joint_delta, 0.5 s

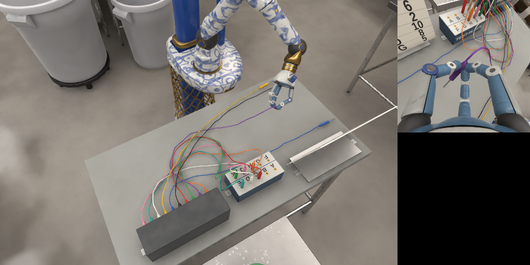R joints -31 23 0 110 -62 62 -138, 540 61 1062, 45 -64 -62, -86 -50 -11, 6, tips 0 -14 145, 6 7 143, -5 7 142. Torso joints 554. Base. Camera 1080 -560 2007, -51 24 -83, 47 88 -4

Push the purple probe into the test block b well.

R531642382445172477577501t500519489i481484483m517487486 B500500500
